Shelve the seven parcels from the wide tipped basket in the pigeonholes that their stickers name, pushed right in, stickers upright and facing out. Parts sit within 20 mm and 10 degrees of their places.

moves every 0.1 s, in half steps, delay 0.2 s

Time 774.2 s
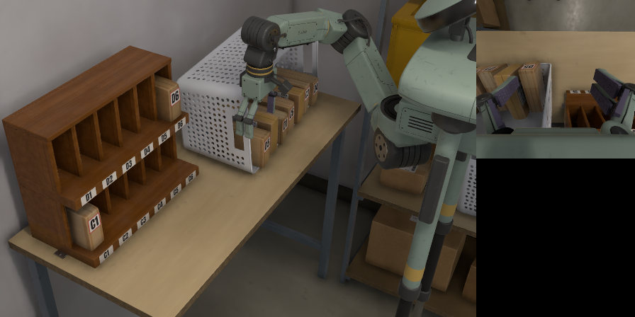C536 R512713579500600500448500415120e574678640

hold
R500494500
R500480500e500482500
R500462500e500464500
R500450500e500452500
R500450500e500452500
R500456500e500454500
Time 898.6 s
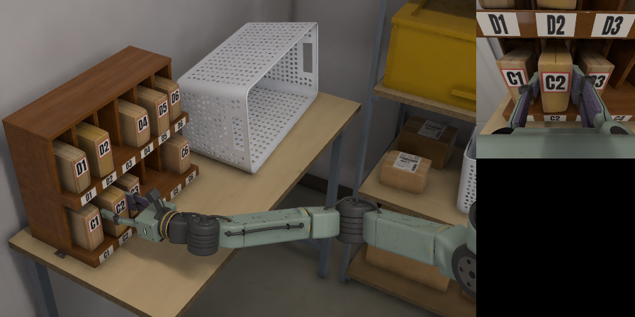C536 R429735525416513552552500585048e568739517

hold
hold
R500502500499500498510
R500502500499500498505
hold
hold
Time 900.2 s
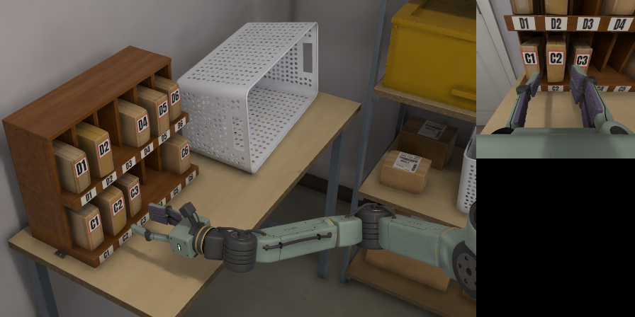C536 R451736511415514552552500585054e581747521

hold
hold
hold
hold
hold
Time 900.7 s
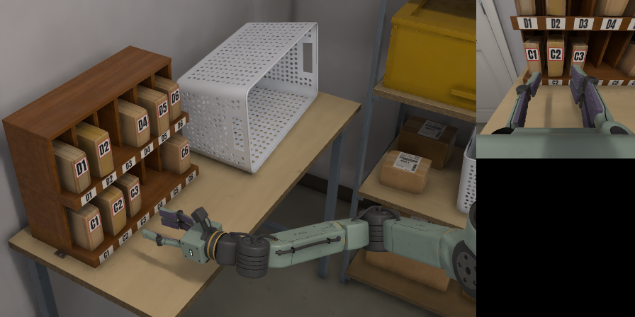C536 R456736508416514552552500585054e583749521

hold
hold
hold
hold
hold
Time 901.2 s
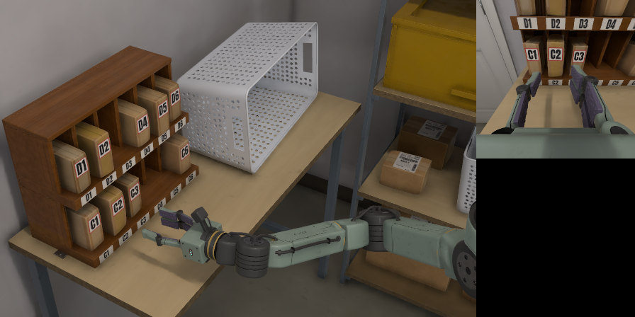C536 R456736508416514552552500585054e583748521

done
